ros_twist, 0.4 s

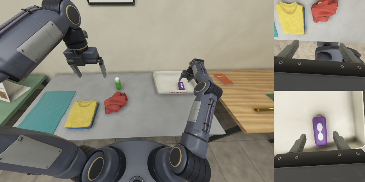R 689 -453 101, 21 -3 -98, -14 -99 0, 73. L 390 214 426, 0 0 -100, 0 -100 0, 110. Base. Head 0 50. Camera 50 -1 709, 64 0 -77, 0 -100 0

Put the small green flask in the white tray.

right_twist: {linear: {x: -0.026, y: 0.076, z: 0.077}, angular: {x: 0.02, y: -0.07, z: 0.18}}
right_gripper: {position: 0.077}
left_twist: {linear: {x: 0.000, y: 0.000, z: 0.000}, angular: {x: 0.00, y: 0.00, z: 0.00}}
left_gripper: {position: 0.110}
cmd_vel: {linear: {x: 0.000, y: 0.000}, angular: {z: 0.000}}
head: {pan: 0.00, tilt: 0.00}
